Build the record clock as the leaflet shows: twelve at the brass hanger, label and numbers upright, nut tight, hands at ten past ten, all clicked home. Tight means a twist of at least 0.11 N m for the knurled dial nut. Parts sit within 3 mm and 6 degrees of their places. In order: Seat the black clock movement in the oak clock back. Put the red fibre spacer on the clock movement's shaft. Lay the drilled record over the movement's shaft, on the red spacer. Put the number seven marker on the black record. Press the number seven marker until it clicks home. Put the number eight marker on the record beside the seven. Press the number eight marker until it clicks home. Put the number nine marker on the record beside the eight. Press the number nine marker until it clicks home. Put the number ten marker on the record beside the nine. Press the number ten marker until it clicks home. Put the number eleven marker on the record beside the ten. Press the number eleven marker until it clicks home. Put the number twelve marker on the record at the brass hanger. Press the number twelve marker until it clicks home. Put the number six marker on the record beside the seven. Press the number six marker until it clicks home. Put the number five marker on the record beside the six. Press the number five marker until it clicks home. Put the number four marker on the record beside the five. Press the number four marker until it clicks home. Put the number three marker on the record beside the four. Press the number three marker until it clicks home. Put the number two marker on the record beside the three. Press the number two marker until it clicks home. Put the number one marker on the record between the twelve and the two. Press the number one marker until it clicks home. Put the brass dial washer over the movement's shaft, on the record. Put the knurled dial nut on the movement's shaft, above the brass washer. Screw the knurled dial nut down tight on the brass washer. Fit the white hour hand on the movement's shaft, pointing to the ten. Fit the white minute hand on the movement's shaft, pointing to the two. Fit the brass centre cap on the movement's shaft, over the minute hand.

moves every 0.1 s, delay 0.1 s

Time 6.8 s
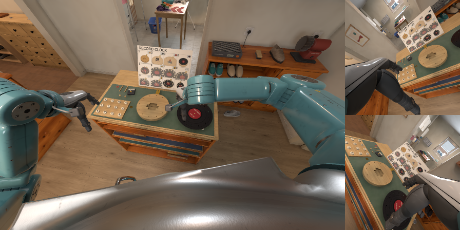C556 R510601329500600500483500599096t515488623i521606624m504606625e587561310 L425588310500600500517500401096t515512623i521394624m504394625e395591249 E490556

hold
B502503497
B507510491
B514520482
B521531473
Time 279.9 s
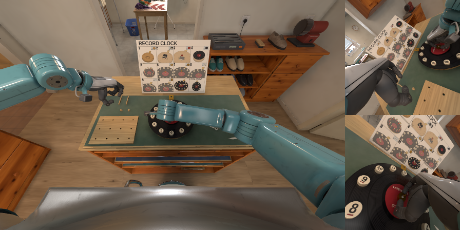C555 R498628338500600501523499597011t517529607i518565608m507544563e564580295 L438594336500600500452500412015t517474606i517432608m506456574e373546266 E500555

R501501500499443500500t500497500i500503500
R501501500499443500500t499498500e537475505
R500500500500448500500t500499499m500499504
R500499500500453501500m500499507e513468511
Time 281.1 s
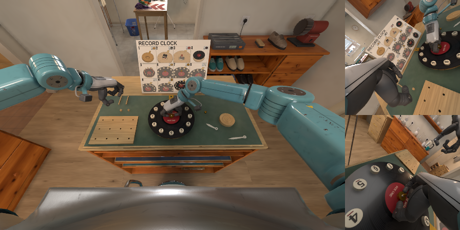C555 R498629338501600501401501483016t517525606i517568608m507543574e574563302 L438594336500600500452500412015t517474606i517432608m506456574e372545266 E500555

R499500499500453500500
R499499499500460500500
R500499500501470499500
R500499500501484499500
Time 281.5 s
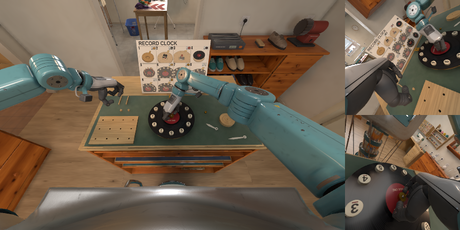C555 R498629338499600500432499427016t517525606i517568608m507543574e551563303 L438594336500600500452500412015t517474606i517432608m506456574e373546266 E500555

hold
hold
hold
hold
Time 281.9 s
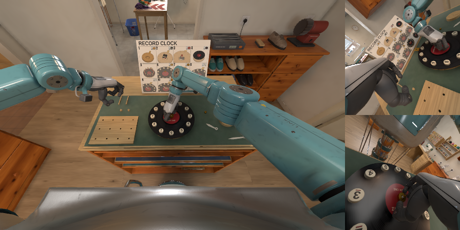C555 R498629338499600500443499418016t517525606i517568608m507543574e542561302 L438594336500600500452500412015t517474606i517432608m506456574e372546266 E500555

R500500500500502499500t500501501i500499500
R500500500500504499500t501505501i501495500
R500501500500508500500t501505500
R500501501500512500500i500495500
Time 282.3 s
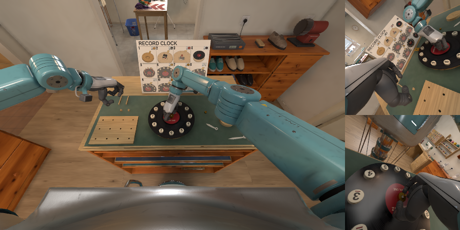C555 R498629338500600500440500420013t517526607i518567608m507543574e544561302 L438594336500600500452500412015t517474606i517432608m506456574e373546266 E500555

R501500501500521500500t500499499i500498499e538505503
R501500501500530500500t500502498i500495497m500500498
R502501500500541501500t500506497i501493496m500500497
R502501501500549501500t500507497i501493496m500500497e560503494
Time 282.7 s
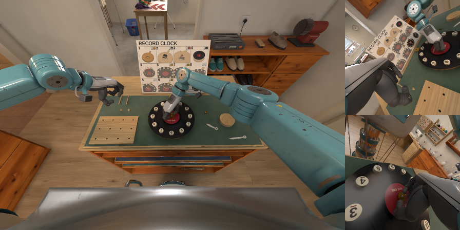C555 R498629338501600500420501440010t517528606i518564608m507543574e559564303 L438594336500600500452500412015t517474606i517432608m506456574e373546266 E500555

R502500501500549501500t501508498i502491497m500500497
R501500500500544501500m500500497
R501500500500540501500m500500497
R501501499500538501500i501491496m500500497e518498495
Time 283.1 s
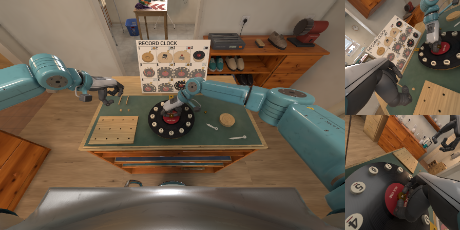C555 R498629338501600501400501503009t517529606i518564608m507543570e579563301 L438594336500600500452500412015t517474606i517432608m506456574e372546266 E500555

R501501499500537501500
R500501499500538500500m500500497
R500502500500542500500
R500501500500547500500m500500497
